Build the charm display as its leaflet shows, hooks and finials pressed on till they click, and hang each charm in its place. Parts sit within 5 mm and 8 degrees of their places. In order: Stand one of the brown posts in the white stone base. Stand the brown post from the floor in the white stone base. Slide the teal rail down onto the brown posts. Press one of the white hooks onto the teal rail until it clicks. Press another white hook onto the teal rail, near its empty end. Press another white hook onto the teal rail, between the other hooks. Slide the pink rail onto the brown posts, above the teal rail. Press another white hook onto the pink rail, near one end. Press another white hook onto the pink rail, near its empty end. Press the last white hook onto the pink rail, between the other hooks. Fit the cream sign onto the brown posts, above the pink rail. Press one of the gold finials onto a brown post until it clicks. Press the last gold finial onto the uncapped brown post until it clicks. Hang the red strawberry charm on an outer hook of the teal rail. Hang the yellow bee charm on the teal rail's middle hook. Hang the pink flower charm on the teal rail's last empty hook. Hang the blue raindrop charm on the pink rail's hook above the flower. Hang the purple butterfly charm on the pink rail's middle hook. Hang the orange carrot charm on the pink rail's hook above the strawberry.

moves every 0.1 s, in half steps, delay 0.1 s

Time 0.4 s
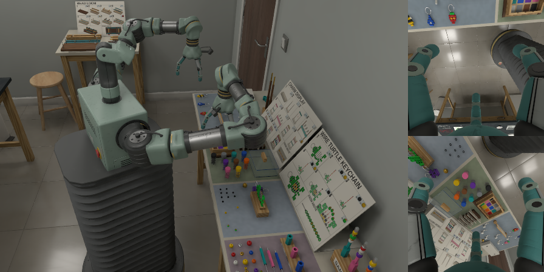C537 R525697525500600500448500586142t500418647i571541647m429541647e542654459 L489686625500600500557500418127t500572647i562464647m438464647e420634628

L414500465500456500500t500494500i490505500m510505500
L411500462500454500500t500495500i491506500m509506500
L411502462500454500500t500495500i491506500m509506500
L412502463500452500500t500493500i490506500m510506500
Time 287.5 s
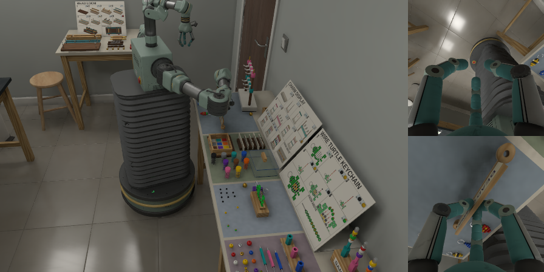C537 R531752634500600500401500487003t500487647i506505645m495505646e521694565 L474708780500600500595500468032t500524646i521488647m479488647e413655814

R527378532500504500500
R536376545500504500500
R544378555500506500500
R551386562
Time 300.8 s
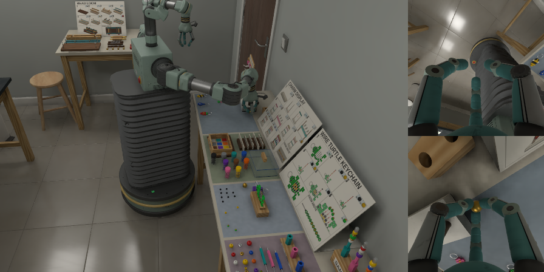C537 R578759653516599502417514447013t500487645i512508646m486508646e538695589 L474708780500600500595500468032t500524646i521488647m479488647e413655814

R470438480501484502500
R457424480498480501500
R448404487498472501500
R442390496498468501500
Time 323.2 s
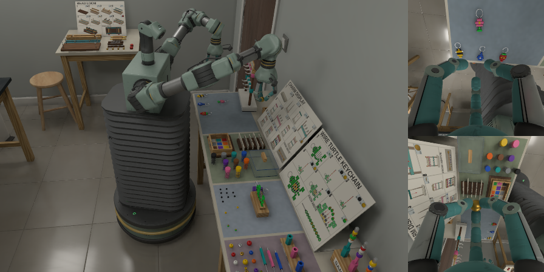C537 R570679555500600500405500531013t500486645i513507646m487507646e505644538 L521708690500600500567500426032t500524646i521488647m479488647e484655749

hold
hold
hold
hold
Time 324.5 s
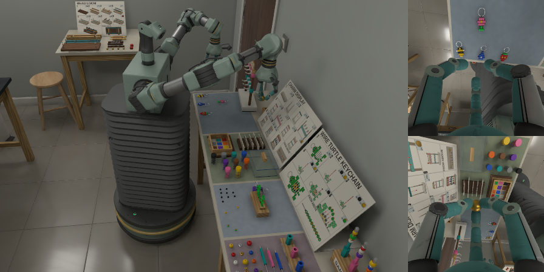C537 R572679560500600500404500527013t500486645i513508646m487508646e508644540 L519708693500600500570500429032t500524646i521488647m479488647e479655751

B500501553
B501501562
B501500570
B501501576
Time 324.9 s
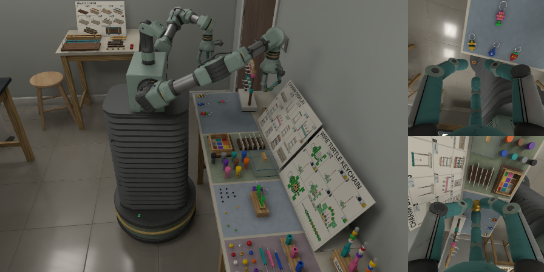C537 R579679581500600500401500513013t500486645i513508646m487508646e517644550 L508708705500600500579500439032t500524646i521488647m479488647e464655756

B500501581
B500501584
B500501585
B501501583
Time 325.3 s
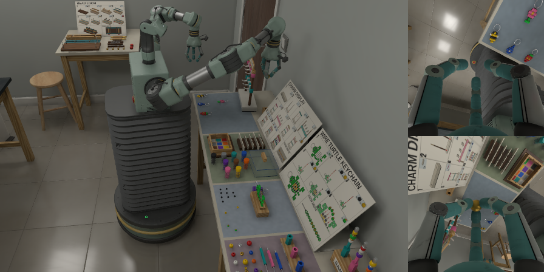C537 R585679617500600500400500490013t500486645i513508646m487508646e531644572 L487708721500600500591500459032t500524646i521488647m479488647e433655761

B501501580
B500501575
B500501568
B500501559
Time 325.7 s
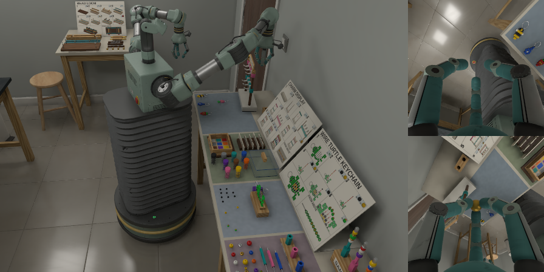C537 R582679655500600500406500467013t500486645i513508646m487508646e541644601 L462708733500600500598500482032t500524646i521488647m479488647e396655757

B501501549
B500500538
B500500526
B500500513
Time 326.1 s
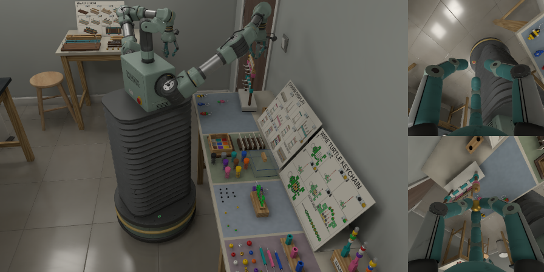C537 R577679672500600500410500456013t500486645i513508646m487508646e543644614 L449708736500600500600500493032t500524646i521488647m479488647e381655752

hold
Rt500516492m524489484
hold
hold
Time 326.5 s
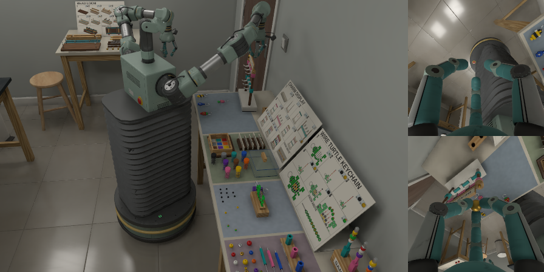C537 R577679673500600500410500456013t500486645i513508646m487508646e543644615 L448708736500600500600500494032t500524646i521488647m479488647e380655752

R498512487500502500500
R499526478
R500542477
R500550483501502502500
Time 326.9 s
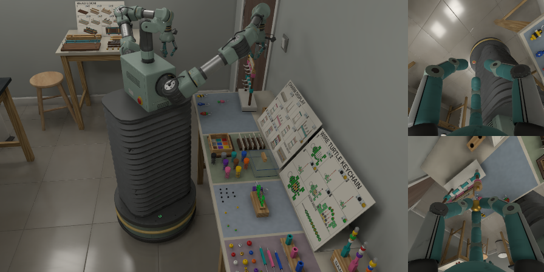C537 R577682671500600500410500457013t500486646i513508646m487508646e546646611 L448708736500600500600500494032t500524646i521488647m479488647e380655752

R500554490
R498552494
R498536497
hold
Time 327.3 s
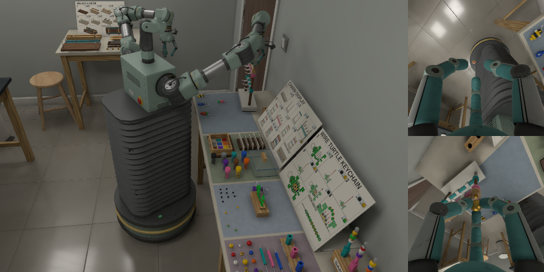C537 R577691670499600500410499457013t500486646i513508646m487508646e549650608 L448708736500600500600500494032t500524646i521488647m479488647e380655752

hold
hold
R498500497502500499500
R499502498
R499506498
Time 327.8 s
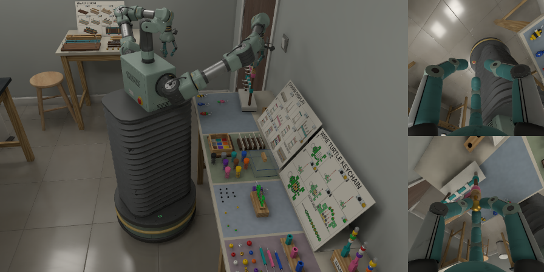C537 R577692670500600500410500457013t500486646i513508646m487508646e550652607 L448708736500600500600500494032t500524646i521488647m479488647e380655752

R500508497
R499512496
R499512496
R498512497
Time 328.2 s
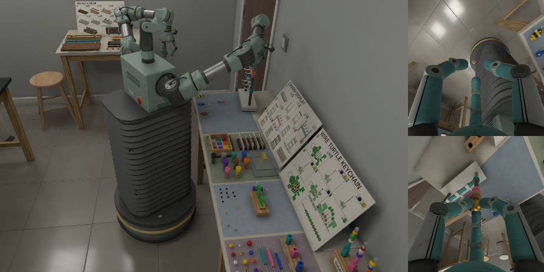C537 R577694670500600500410500457013t500486646i513508646m487508646e551653606 L448708736500600500600500494032t500524646i521488647m479488647e380655752

R498512497
hold
hold
hold
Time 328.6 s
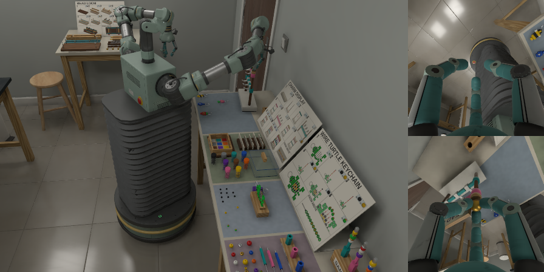C537 R577696670500600500410500457013t500486646i513508646m487508646e552654605 L448708736500600500600500494032t500524646i521488647m479488647e380655752

Rm523487484
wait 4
R500498497
hold
hold
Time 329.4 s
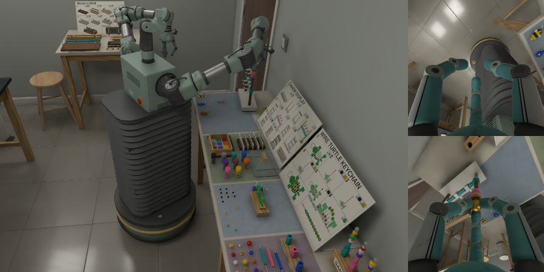C537 R577696670500600500410500457013t500486646i513508646m487508646e552654606 L448708736500600500600500494032t500524646i521488647m479488647e380655752

R499498498
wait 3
R498502497
R498508497
R499512496
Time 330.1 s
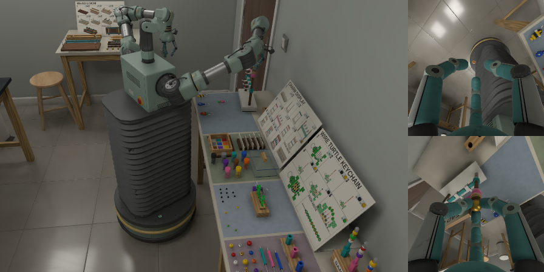C537 R577696670500600500410500457013t500486646i513508646m487508646e552654606 L448708736500600500600500494032t500524646i521488647m479488647e380655752

R499514496
R500516497t500518489i474487481m526487481
R500520497t500521487i471485478m529485478
Rt500523486i469484476m532484475
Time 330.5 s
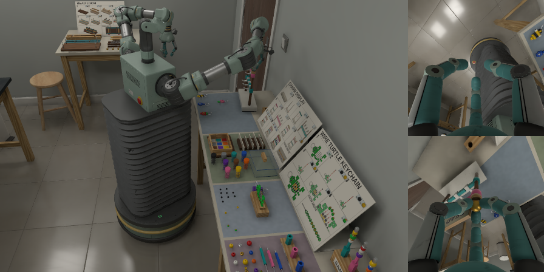C537 R576697670500600501410501457013t500486645i513508645m487508645e552655605 L448708736500600500600500494032t500524646i521488647m479488647e380655752

hold
Rm531484476
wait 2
R502510496
R502502496
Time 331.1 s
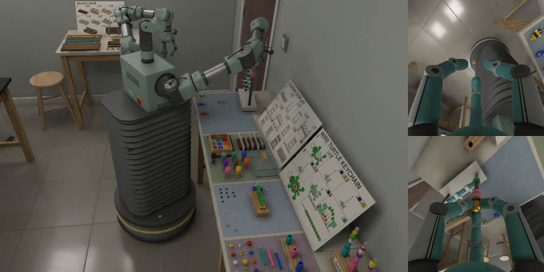C537 R576697670500600501410501457013t500486645i513508645m487508645e552656605 L448708736500600500600500494032t500524646i521488647m479488647e380655752

R502496496
R500490497
R499488496
hold
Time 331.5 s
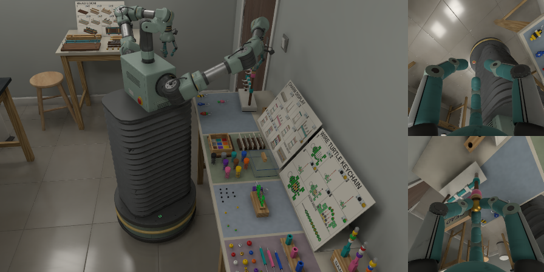C537 R577697670500600500410500457013t500486645i512508645m487508645e552655606 L448708736500600500600500494032t500524646i521488647m479488647e380655752

R496492495
hold
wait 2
R499504498
R499508498
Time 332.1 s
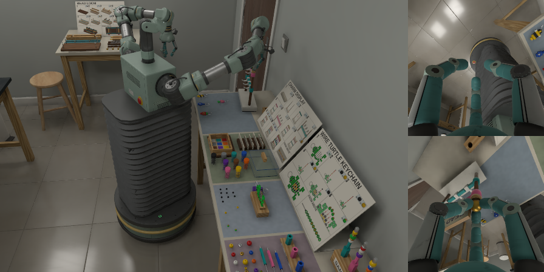C537 R577696670500600500410500457013t500486645i512508645m487508645e552654606 L448708736500600500600500494032t500524646i521488647m479488647e380655752

R498508497
hold
hold
hold
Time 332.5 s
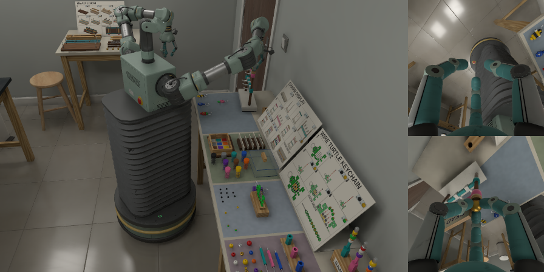C537 R577697670500600500410500457013t500486645i512508645m487508645e552655605 L448708736500600500600500494032t500524646i521488647m479488647e380655752

hold
Rt500512494i483491490m518491490
Rt500500501i499500500m501500500
Rt500499500i501501500m499501500
Rt500498500i502501500m498501500
R500502497t500497499i502501499m498501499
Rt500492500i506503500m494503500
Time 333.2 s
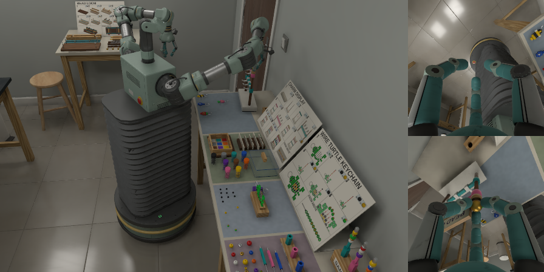C537 R577697670500600500410500457019t500484646i515509646m485509646e552655605 L448708736500600500600500494032t500524646i521488647m479488647e380655752

Rt500491500i508504500m493504500
Rt500494501i506503501
Rm497501501
Rt500499501
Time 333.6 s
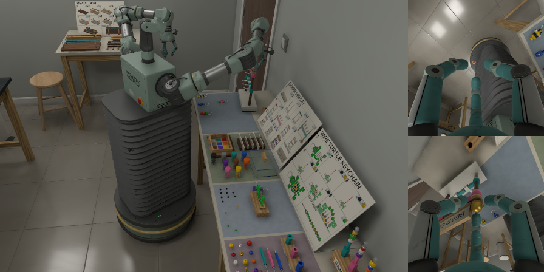C537 R577698670500600500410500457036t500474647i522513646m477513647e552655605 L448708736500600500600500494032t500524646i521488647m479488647e380655752

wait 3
Rt500492503i507504503m493504503
Rt500477505i523513506m477513505
Rt500460503i538522503m463522502
Rt500458498i539523497m461523497
Rt500468495i527515494m473516495
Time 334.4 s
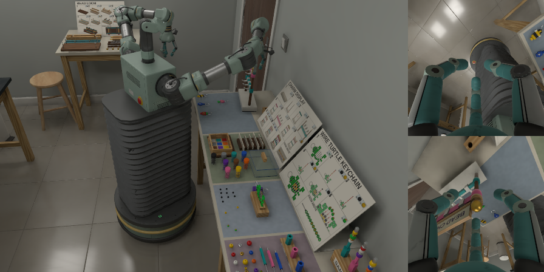C537 R577698670500600500410500457085t500450652i544525652m456525652e552655605 L448708736500600500600500494032t500524646i521488647m479488647e380655752

hold
Ri505503498m495503498
Rt500498499
hold
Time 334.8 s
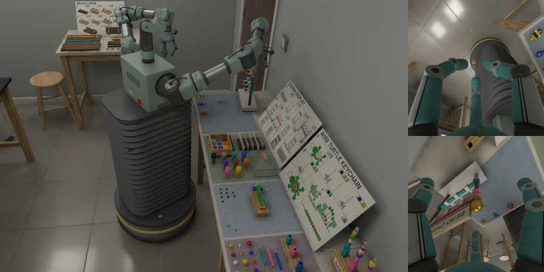C537 R577698670500600500410500457142t500418647i571541647m430541647e552655605 L448708736500600500600500494032t500524646i521488647m479488647e380655752

Lt500508504i507496503m493496503
Lt500527506i523486505m477487505
Lt500546503i539478503m462478503
Lt500543497i541476497m459476497
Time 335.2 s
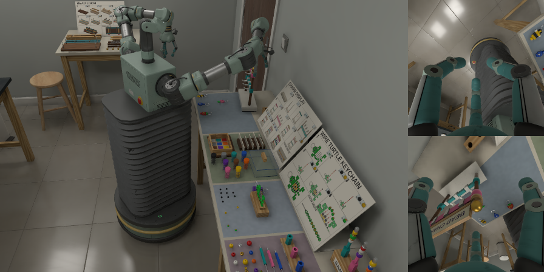C537 R577698670500600500410500457142t500418647i571541647m429541647e552655605 L448708736500600500600500494053t500535651i529483650m471483650e380655752

Lt500528495i529484495m471483495
Lt500515495i514492495
hold
Lt500504499m499499499
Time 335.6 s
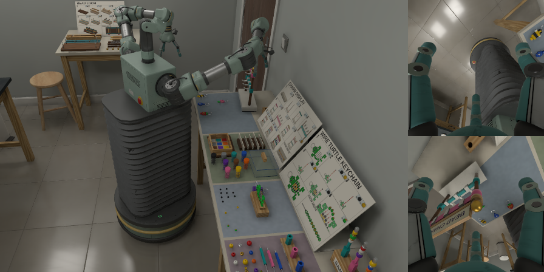C537 R577698670500600500410500457142t500418647i571541647m429541647e552655605 L448708736500600500600500494142t500581647i570460647m430459647e380655752

Lt500501500
R498494497t500505500i496498500m503498500 Lt500499500
R498476497t500513500i490494500m510494500
R498456497t500512500i490494500 Lt500499500
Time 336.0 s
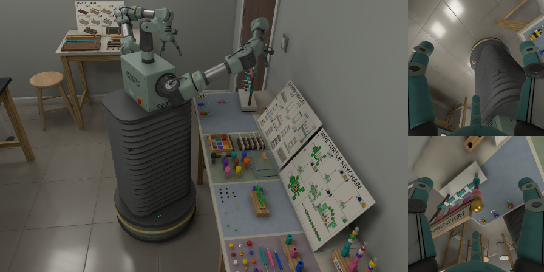C537 R577697670500600500410500457142t500419647i570540647m430540647e552655605 L448708736500600500600500494142t500583647i571459647m429459647e380655752

R491440494499496498500t500509499i491495499m508495499
R480436493499494498500t500506500i491495499m509495499
R460434490500490500500t500505500i491494500m509495500
R442438486500488500500t500505500i490494500m510494500
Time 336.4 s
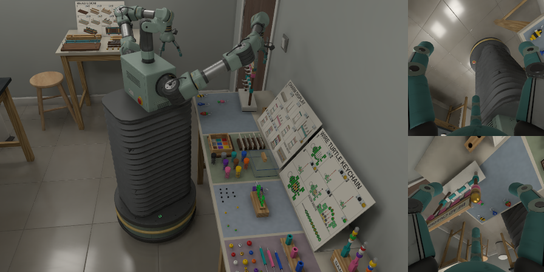C537 R575688669500600500411500455113t500434647i555532646m445532647e548648606 L448708736500600500600500494142t500582646i571459647m429459647e380655752

R423450480500486500500t500506500i489494500m510494500
R412464476500484500500t500507500i490494500m510494500
R405488474500484500500t500508500i490494498m510494499
R402508476500484500500t500509500i490494494m510494495
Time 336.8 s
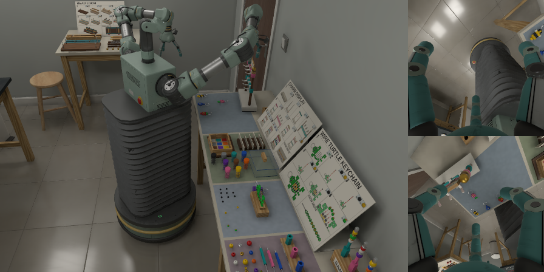C537 R563680667501600500415501448089t500442647i543525646m456525647e547643600 L448708736500600500600500494142t500582646i571459647m429459647e380655752

R403530478500484500500t500509500i490494490m511494491e521530472
R406544478501484502500t500509500i492496491m511494488
R413558478500484503500t500512494m504498494
R419566478500484503500t500512491i497498496m503498495
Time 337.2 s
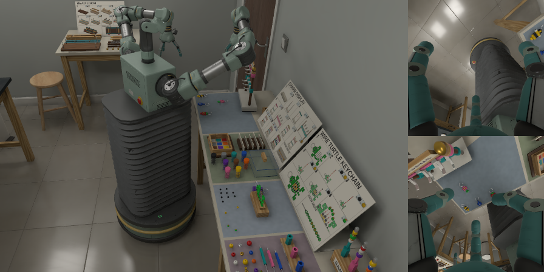C537 R547685663501600500420501440060t500454646i530517636m471517636e551649595 L448708736500600500600500494142t500582646i571459647m429459647e380655752

R423572480498482501500t500511488i498499497
R428578481500482500500t500508496i496498498m504498498
R432582483501482502500t500508500i489494494m511494494
R437586482501484502500t500498502i500500499m500500499
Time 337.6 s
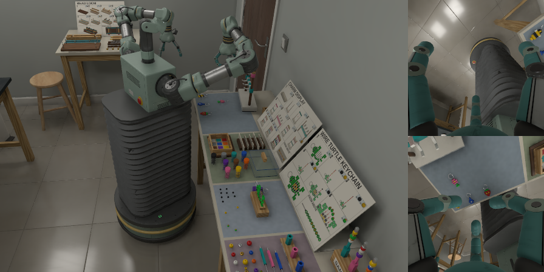C537 R534698660501600500426501433046t500468636i526515633m474515633e555658595 L448708736500600500600500494142t500582646i571459647m429459647e380655752

R441588484500484503500t500499496m496502501
R444590485498484501500t500498496i506503502
R448592487498484501500
R448592487500484500500t500500499
